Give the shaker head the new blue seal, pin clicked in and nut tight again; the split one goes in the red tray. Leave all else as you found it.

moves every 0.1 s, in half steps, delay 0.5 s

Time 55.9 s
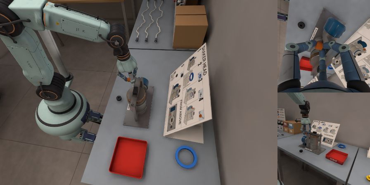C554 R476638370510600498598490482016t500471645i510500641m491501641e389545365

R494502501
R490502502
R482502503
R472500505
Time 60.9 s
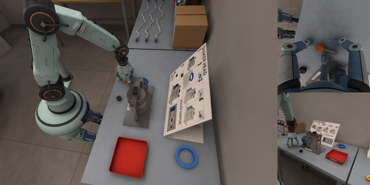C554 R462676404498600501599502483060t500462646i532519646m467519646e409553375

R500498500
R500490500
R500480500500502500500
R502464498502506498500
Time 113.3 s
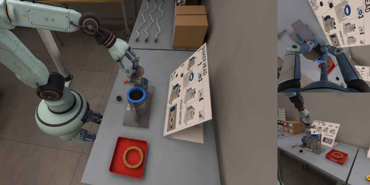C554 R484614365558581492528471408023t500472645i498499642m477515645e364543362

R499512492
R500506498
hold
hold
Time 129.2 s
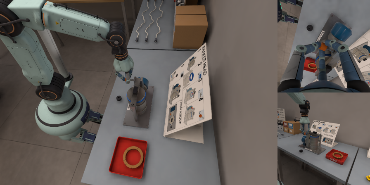C554 R470637370500600500599500484018t500482648i516502649m484502649e390545365

R518500497t500501498
R514500497t500502497
R510500498t500504496
R502500500t500509494i485503495m515503495
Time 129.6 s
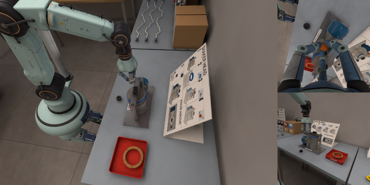C554 R475637370500600500599500484016t500486647i516504650m484504649e393546365

R498500500t500512494
R498500500t500514494
R498500500
hold
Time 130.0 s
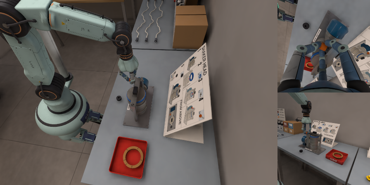C554 R475637370500600500599500484017t500483647i517502649m484502649e394547365

hold
R502500500
hold
hold
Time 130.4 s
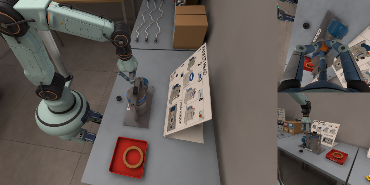C554 R474637370501600499599499484015t500487645i517505649m484505649e393546365

Rt500498501i489498496m511498496
Rt500499501i496500499m504500499
Rt500499500i501501500m499501500
Rt500498499i503502500m497502500
Rt500496499i504503500m496503500
Rt500482500i513510498m486510498
Rt500477501i516512497m483513497
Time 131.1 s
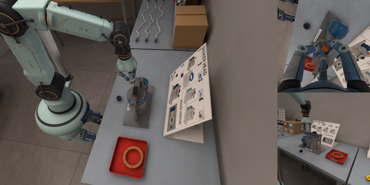C554 R474636370501600499599499484017t500486646i517506650m484506649e392546365

Rt500482501i512510498m487510498
Ri506505499m494505499
Ri501502499
hold
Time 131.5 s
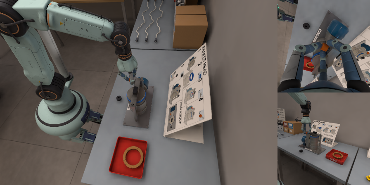C554 R474636370501600499599499484028t500480646i522509649m479509649e392546365

Rm499502500
R500498500
R500492500m499503499
R500486500
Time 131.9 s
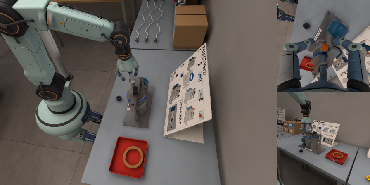C554 R474636370501600499599499483059t500462647i533519646m468517647e392546365

R496482501500494500500m500501500
R492478499500488500500m500499500
R484480499500482500500
R477486498500476502500
R473496499500470502500
R471506499500466500500
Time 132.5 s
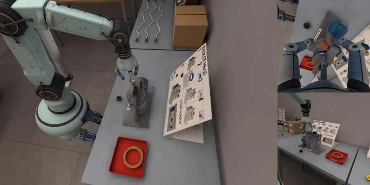C554 R474634370501600499599499485060t500462647i533519646m467520646e391546365

R469512497500464500500
R467514498500464500500
R469516497500464500500
R469516497500464500500
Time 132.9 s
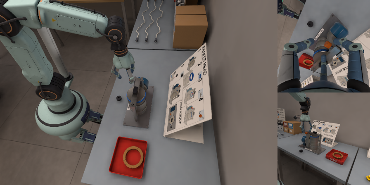C554 R470631369501600500600499500060t500462647i533519646m467519646e388545364

R469518497498464502500
R471518497498466502500
R473520499500464500500
R473522499500464500500
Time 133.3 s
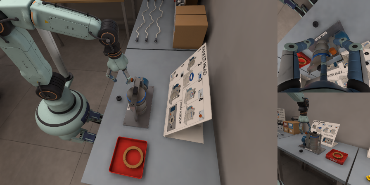C554 R463634369501600500595499530060t500462647i533519646m467519646e380544364

R473522497500466500500
R473524499500464500500
R475526498500464500500
R479526498500464500500
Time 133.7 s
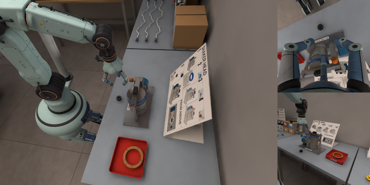C554 R457638369501600500585500552060t500462647i533519646m467519646e377544364

R481526497498464502500
R483530497498464500500
R486532499500464500500
R492532499500464500500
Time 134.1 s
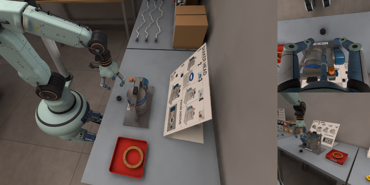C554 R451644368501600500566499576060t500462647i533519646m467519646e373543364

R498532500500464500500
R504532499500464500500
R510530498500466500500
R514528499500466500500
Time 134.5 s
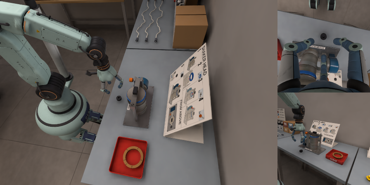C554 R447650368500600500542500591060t500462647i533519646m467519646e373543364

R514526501500468500500
R514520501500474500500
R512512500500482500500
R508508499500490500500
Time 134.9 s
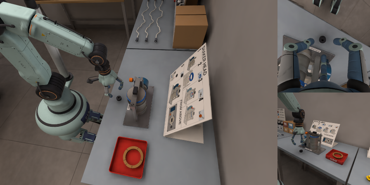C554 R448657368500600500517500599060t500462647i533519646m467519646e378544364

hold
R500500500500498498500
R500500500
hold
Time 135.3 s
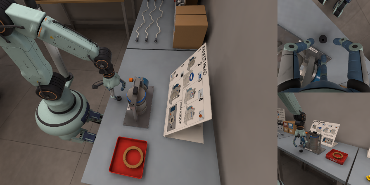C554 R451661368500600500497500600060t500462647i533519646m467519646e384544364

hold
hold
hold
R500508500t500505500i496498500m504498500
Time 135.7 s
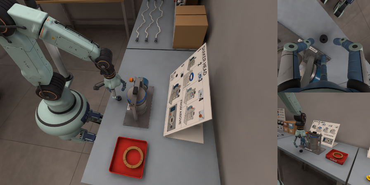C554 R451662368500600500494500600060t500462647i533519646m467519646e384544364

R498518500
R498528500t500505500i496498500m504498500
R498538500t500504500i496498500m504498500
R498540500t500501500i500499500m501500500
R498538498t500508497i491494497m509495497
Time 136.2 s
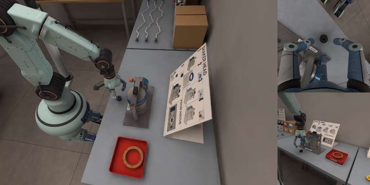C554 R451663368500600500494500600059t500463647i532519646m467519646e385545364

R500530498t500501500i498499500m502499500
R500522500t500507498i491495498m508495498
R500512500t500497502i502502502m498501502
R498508500t500497501
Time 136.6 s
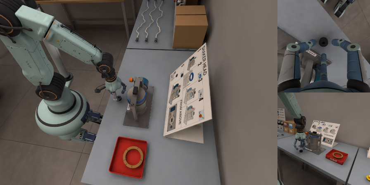C554 R451670368500600500494500600048t500469647i528516646m472516646e391546365

hold
hold
hold
Rt500505500i495497500m505497500
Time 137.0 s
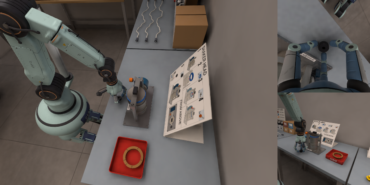C554 R451675368500600500494500600036t500474645i522513645m478513645e395547365

hold
Rt500505500
Rt500505500i495497500m505497500
Rt500505500i495497500m505497500
Rt500505500i495497500m505497500
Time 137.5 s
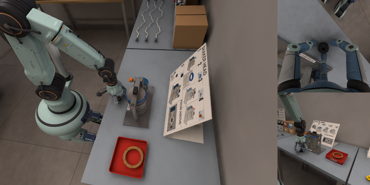C554 R451676368500600500494500600042t500471647i525515647m475515647e395547365

Rt500501499i498499499m502499499
Rt500513494i483490491m517490491
Rt500525486i470482478m531482478
Rt500533480i462478467m539477467
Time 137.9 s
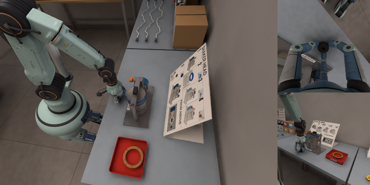C554 R451676368500600500494500600029t500477647i519511647m481511647e395547365

Rm537478468
R500496500i463479469
R502490500t500531481
R500486500
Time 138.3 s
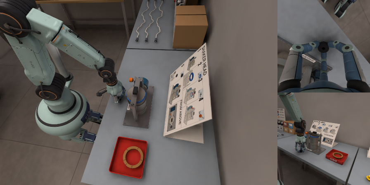C554 R451676368500600500494500600025t500479646i517510646m483510646e395547365

R500484500
R500480500
R500480500
R500486500
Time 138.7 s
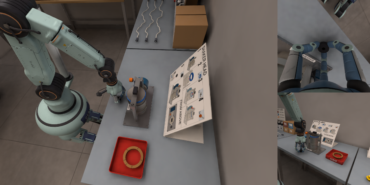C554 R451675368500600500494500600024t500479646i517509646m484511646e394547365

R500490500
hold
R500498500i462480469m535477469
hold
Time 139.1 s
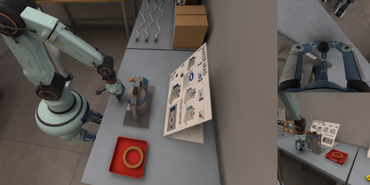C554 R451671368501600500494500600024t500479646i517509646m484511646e391546365

hold
hold
R502488498500496500500
R503474493500490500500
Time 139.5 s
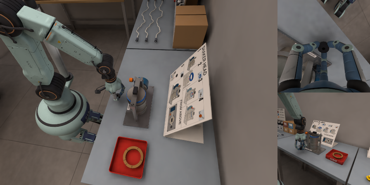C554 R451669368500600500494500600024t500479646i517509646m484511646e390545364

R505456485498482500500
R508440476498476500500
R514424465500468502500
R519416458500464502500
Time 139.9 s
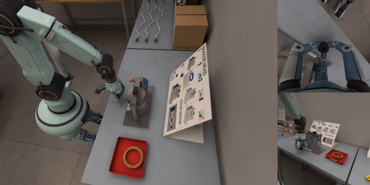C554 R451669368500600500494500600024t500479646i517510646m483510646e390545364

R524418451500464500500
R527420446498462500500
R532424441498462500500
R540428438498462500500
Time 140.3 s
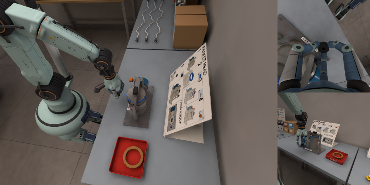C554 R452658364500600500479500598024t500479646i517510646m483510646e384544364

R547436436500462500500
R554446439500462500500
R559460443498464500500
R560476450498468500500
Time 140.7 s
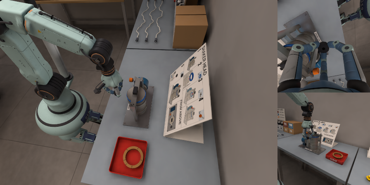C554 R457640353500600500452500588024t500479646i517510646m483510646e379544366

R550494464498476500500
R540504476498482500500
R524510487500488500500
R511510494
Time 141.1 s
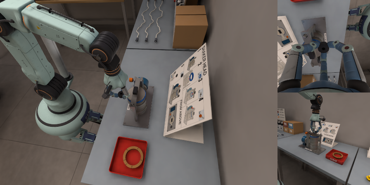C554 R469625338500600501427500568024t500479646i517510646m483510646e389545364

R502506500
hold
hold
hold
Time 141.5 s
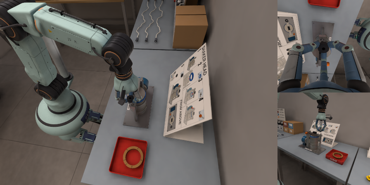C554 R478625332499600500417499556024t500479646i517510646m483510646e398548360

hold
R500502500
R500504498
R500506498
R500508498
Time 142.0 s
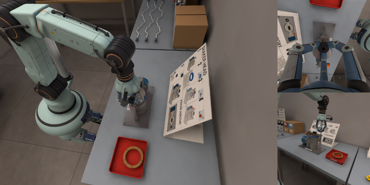C554 R478626332500600500417500556024t500479646i517510646m483510646e399548360

R500512498
R500514500
R498514500
R500512500
R500508500
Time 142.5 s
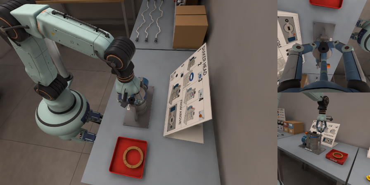C554 R478627331500600500417500556024t500479646i517510646m483510646e399548360

R500504500
hold
hold
R500502502500546500500
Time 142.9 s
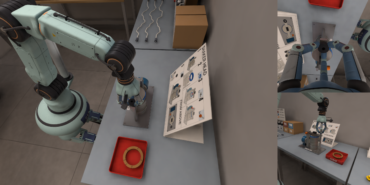C554 R478630331500600500417499556024t500479646i517510646m483510646e399548360

R500502502500592500500
R500500500500606500500
R500502500500608500500
R500502500500610500500
R500500500500610500500
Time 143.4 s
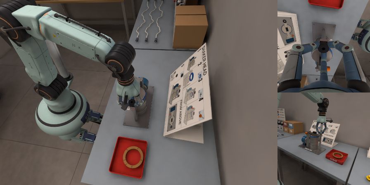C554 R478631331500600500417500556024t500479646i517510646m483510646e399548360

R500502500500610500500
R500502500500608500500m535476469
R500502500500608500500
R500502500500610500500
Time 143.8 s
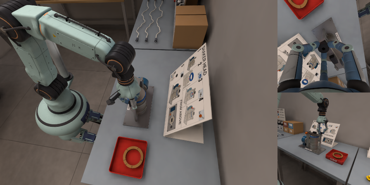C554 R478631331500600500488500599024t500479646i517510646m483510646e399548360

R498502500502610500500
R498502500502610500500
R498502500500610500500
R498502500500610500500
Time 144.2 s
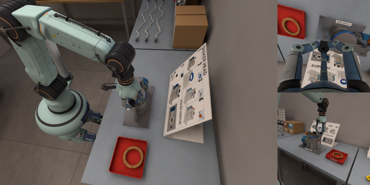C554 R478631331500600500557500582024t500479646i517510646m483510646e399548360

R498502500500610500500
R498502502502610500500
R498502502502608500500
R498502502500608500500
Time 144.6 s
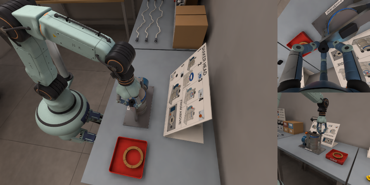C554 R478631331500600500600500504024t500480646i517510646m483510646e399548360

R498502502500608500500
R498502502500608500500
R498502502500608500500
R500502502500608500500
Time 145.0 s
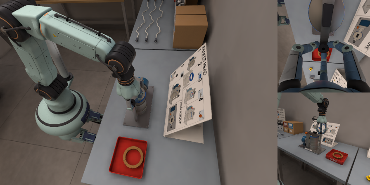C554 R478631331500600500577500436024t500480645i516510646m483510646e399548360

R500502502500610500500
R500502502500608498500
R500502502500610498500
R500502502502610500500
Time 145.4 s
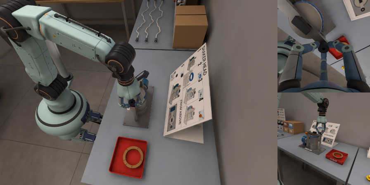C554 R478631331500600500495500400024t500480645i517510646m483510646e399548360

R500502502502610500500
R500502502500602500500
R500502502500562500500
R500502502500522500500
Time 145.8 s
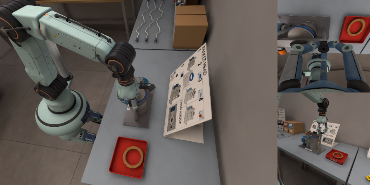C554 R478631331500600500423500436024t500480645i517510646m483510646e399548360

hold
hold
R500502502500498500500t500524487i470483479m529481479
Rt500509497i489494495m511493495
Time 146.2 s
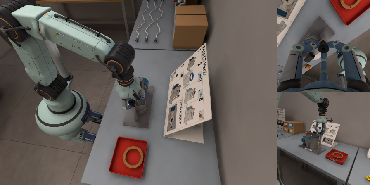C554 R478631331500600500400500507024t500479645i517510646m483510646e399548360

R500502502500496500500t500499500i501500500m499500500
R502502502500488500500t500497500i502502500m497501500
R502502502500450500500t500495500i503502500m496502500
R500502500500410500500t500493500i506504500m493503500
R500500500500394500500t500495500i507503500m494504500
R500500500500392500500t500498500i505502500m496502500
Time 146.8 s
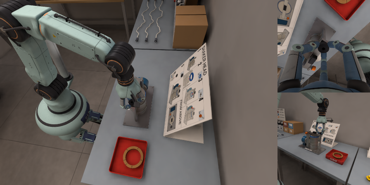C554 R478631331500600500401500511026t500479646i518510646m483510646e399548360

R500500500500390500500i502500500m499501500
R500500500500390500500i500499500
R500500500500392500500i499499500
R500500500500392500500
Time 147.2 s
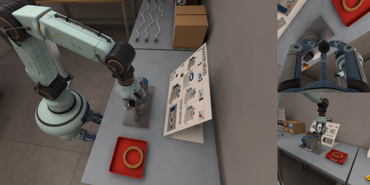C554 R478631331500600500406500466038t500472646i522514647m477513646e399548360

R500500500500392500500
R500500500500390500500
R500498500500390500500
R500498500500390500500
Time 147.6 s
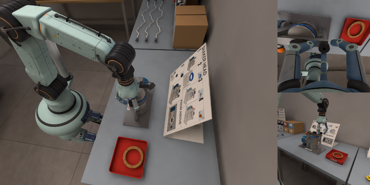C554 R478631331500600500462500408042t500471646i526514647m475514646e399548360

R500500500500392500500
R500500500500394500500
R500500500500394500500
R500500500498390500500
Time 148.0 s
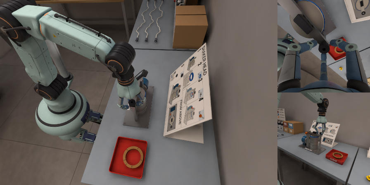C554 R478631331500600500542500409042t500471646i525514646m475515646e399548360

R500500500498390500500
R500500500500392500500
R500500500500392502500
R500500500500392500500
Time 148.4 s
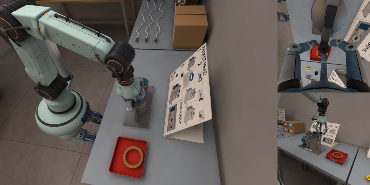C554 R478631331500600500595500468042t500471646i525514646m475515646e399548360

R500500500500390500500
R500500500498392500500
R500500500498392500500
R500500500500392500500
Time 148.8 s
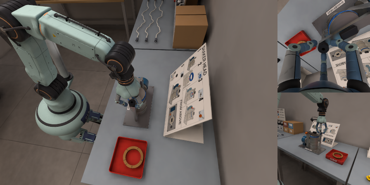C554 R478631331500600500587500548042t500471646i525514646m475515646e399548360

R500500500500392500500
R500500500500392500500
R500500500500390500500
R500500500500398500500
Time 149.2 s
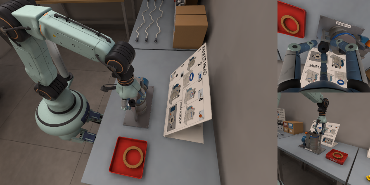C554 R478631331500600500523500597042t500471646i525514646m475515646e399548360

R500500500500436500500
R500500500500478500500
hold
R500500500500500500500
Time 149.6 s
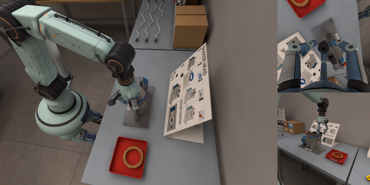C554 R478631331500600500453500588042t500471646i525514646m475515646e399548360

hold
Rt500504500i496498500m504498500
hold
Ri496498500
